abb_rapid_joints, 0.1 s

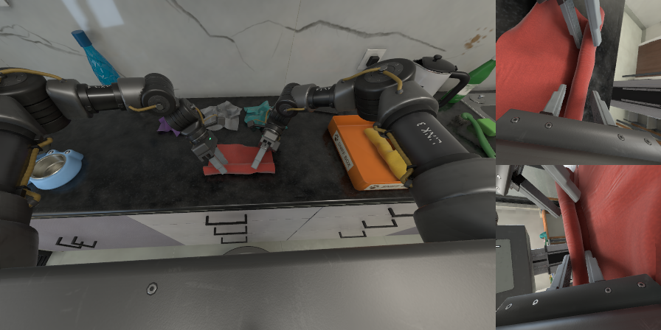R joints 90 13 -121 73 -42 72 93, 446 -46 32, -75 50 -44, 50 0 -86, 26. L joints 91 28 -103 102 -53 27 86, 446 64 38, -35 -50 -80, -92 0 40, 46. Torso joints 687. Base. Head -3 56. Camera 121 -4 521, 56 -3 -83, -5 -100 0
T_ROB_R: MoveAbsJ [90.1,13.1,-121.4,73.1,-42.2,71.8,93.5], vmax, fine, tool0;
T_ROB_R: g_MoveTo 26.1;
T_ROB_L: MoveAbsJ [91.4,27.7,-102.8,102.0,-52.6,26.8,85.9], vmax, fine, tool0;
T_ROB_L: g_MoveTo 46.2;
Set_torso [687.4];
Set_base [0.0,0.0,0.0];
Set_head [-3.1,56.1];

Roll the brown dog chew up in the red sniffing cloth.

T_ROB_R: g_MoveTo 22.5;
T_ROB_L: MoveAbsJ [92.0,29.9,-102.2,109.9,-51.1,15.2,86.3], vmax, fine, tool0;
